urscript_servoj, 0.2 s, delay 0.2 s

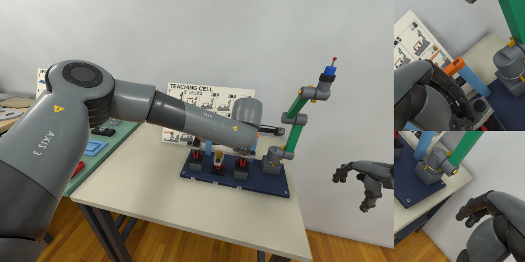R joints 19 65 -11 119 61 -73 21, 574 -298 133, 0 1 -100, 96 29 1, 78, tips 17 0 123, 28 94 125, 6 94 124, -13 40 66. L joints 106 43 -105 96 66 -55 89, 669 1 150, 4 -1 -100, -100 0 -4, 17, tips 16 -26 124, 25 -60 124, 6 -59 124, -13 -42 57. Torso joints 537. Base. Head 17 33. Camera 135 25 552, 80 24 -55, 29 -96 0
servoj([0.3397, 1.1429, -0.1970, 2.0754, 1.0594, -1.2725, 0.3749]) # right
rq_move(48) # right
set_thumb([0.017, 0.000, 0.123]) # right
set_index([0.028, 0.094, 0.125]) # right
set_middle([0.006, 0.094, 0.124]) # right
set_ring([-0.013, 0.040, 0.066]) # right
servoj([1.8444, 0.7475, -1.8373, 1.6805, 1.1550, -0.9575, 1.5466]) # left
rq_move(209) # left
set_thumb([0.016, -0.026, 0.124]) # left
set_index([0.025, -0.060, 0.124]) # left
set_middle([0.006, -0.059, 0.124]) # left
set_ring([-0.013, -0.042, 0.057]) # left
set_torso([0.537])
set_base([0.000, 0.000, 0.0000])
set_head([0.2895, 0.5800])

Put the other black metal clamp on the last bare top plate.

servoj([1.8407, 0.7461, -1.8388, 1.6800, 1.1491, -0.9556, 1.5500]) # left
rq_move(246) # left
set_thumb([0.018, -0.036, 0.121]) # left
set_index([0.024, -0.054, 0.122]) # left
set_middle([0.006, -0.054, 0.122]) # left
set_ring([-0.013, -0.041, 0.057]) # left
set_head([0.2871, 0.5819])
